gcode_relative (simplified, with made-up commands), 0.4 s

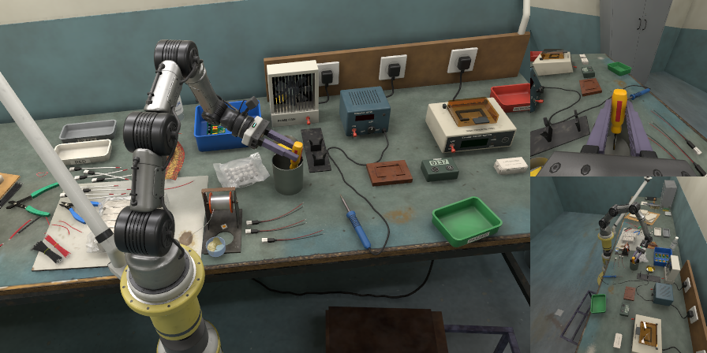R 467 12 127, 29 -89 -34, -95 -31 0, 24. Camera -267 -601 942, 52 52 -68, 65 -75 -7

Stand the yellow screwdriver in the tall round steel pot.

G91 G1 X0.1 Y0.2 Z-2.0 A0.0 B0.0 C0.0 S41.9
